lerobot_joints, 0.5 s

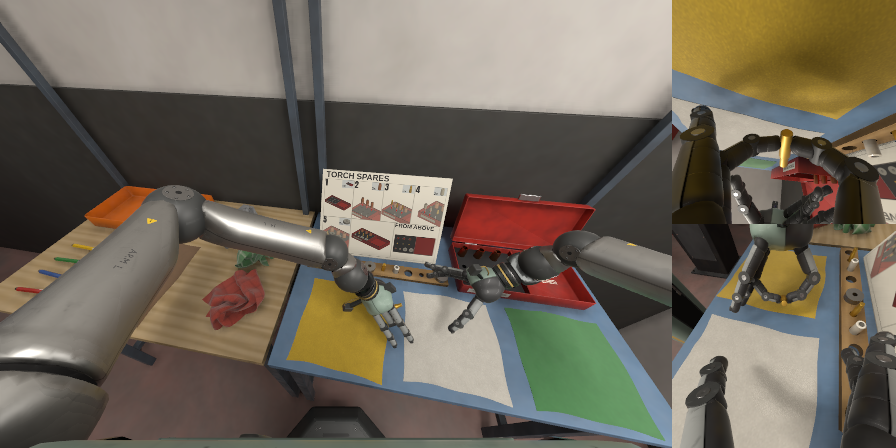R joints 76 78 -100 103 -49 37 111, 425 -294 88, -4 74 -67, 99 10 5, 126, tips 0 -76 145, 23 98 134, 0 74 147, -23 101 131. L joints 84 11 -113 103 -33 -11 0, 416 -165 41, 2 -56 -83, 100 8 -3, 8, tips 0 15 129, 23 -86 142, 0 -10 130, -23 -86 142. Torso joints 792. Base. Head 0 45. Camera 136 -3 671, 70 0 -71, 0 -100 0
{"right_j1.pos": 76.3, "right_j2.pos": 78.4, "right_j3.pos": -99.7, "right_j4.pos": 102.8, "right_j5.pos": -49.4, "right_j6.pos": 36.7, "right_j7.pos": 111.0, "right_grip.pos": 100, "right_thumb_x.pos": 0.0, "right_thumb_y.pos": -76.0, "right_thumb_z.pos": 144.9, "right_index_x.pos": 23.0, "right_index_y.pos": 97.6, "right_index_z.pos": 133.5, "right_middle_x.pos": 0.0, "right_middle_y.pos": 74.3, "right_middle_z.pos": 146.7, "right_ring_x.pos": -23.0, "right_ring_y.pos": 101.2, "right_ring_z.pos": 130.5, "left_j1.pos": 84.3, "left_j2.pos": 10.5, "left_j3.pos": -113.2, "left_j4.pos": 102.8, "left_j5.pos": -32.7, "left_j6.pos": -11.1, "left_j7.pos": -0.3, "left_grip.pos": 6, "left_thumb_x.pos": 0.0, "left_thumb_y.pos": 15.5, "left_thumb_z.pos": 128.6, "left_index_x.pos": 23.0, "left_index_y.pos": -86.0, "left_index_z.pos": 141.9, "left_middle_x.pos": 0.0, "left_middle_y.pos": -10.2, "left_middle_z.pos": 130.1, "left_ring_x.pos": -23.0, "left_ring_y.pos": -86.0, "left_ring_z.pos": 141.8, "t1.pos": 791.9, "forward.pos": 0.0, "left.pos": 0.0, "turn_left.pos": 0.0, "pan.pos": 0.0, "tilt.pos": 45.0}

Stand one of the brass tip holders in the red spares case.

{"right_j1.pos": 76.3, "right_j2.pos": 78.4, "right_j3.pos": -99.7, "right_j4.pos": 102.8, "right_j5.pos": -49.4, "right_j6.pos": 36.7, "right_j7.pos": 111.0, "right_grip.pos": 100, "right_thumb_x.pos": 0.0, "right_thumb_y.pos": -75.9, "right_thumb_z.pos": 144.8, "right_index_x.pos": 23.0, "right_index_y.pos": 102.2, "right_index_z.pos": 128.9, "right_middle_x.pos": 0.0, "right_middle_y.pos": 73.3, "right_middle_z.pos": 146.6, "right_ring_x.pos": -23.0, "right_ring_y.pos": 103.7, "right_ring_z.pos": 128.1, "left_j1.pos": 80.8, "left_j2.pos": 15.8, "left_j3.pos": -113.8, "left_j4.pos": 104.7, "left_j5.pos": -23.9, "left_j6.pos": -11.8, "left_j7.pos": -7.7, "left_grip.pos": 0, "left_thumb_x.pos": 0.0, "left_thumb_y.pos": 12.0, "left_thumb_z.pos": 127.1, "left_index_x.pos": 23.0, "left_index_y.pos": -88.0, "left_index_z.pos": 140.6, "left_middle_x.pos": 0.0, "left_middle_y.pos": -4.2, "left_middle_z.pos": 126.9, "left_ring_x.pos": -23.0, "left_ring_y.pos": -86.8, "left_ring_z.pos": 141.2, "t1.pos": 791.9, "forward.pos": 0.0, "left.pos": -0.2, "turn_left.pos": 0.0, "pan.pos": 0.0, "tilt.pos": 45.0}
